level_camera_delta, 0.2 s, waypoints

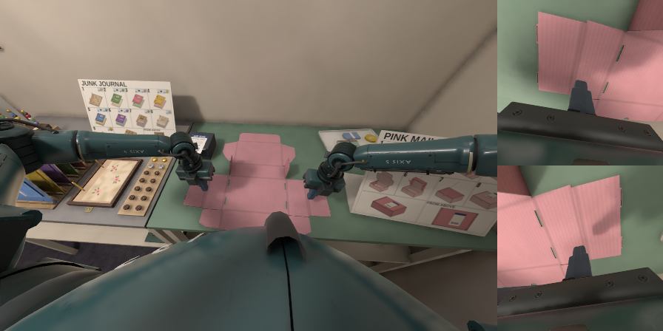R 223 523 301, -11 99 1, 99 11 -8, 0. L -163 523 336, 10 99 -1, 99 -10 -9, 0. Base. Head 9 50. Camera 580, 0 76 65, 100 0 0

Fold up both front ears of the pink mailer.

R510512450499500491500 L479514448500500509500 B500500500
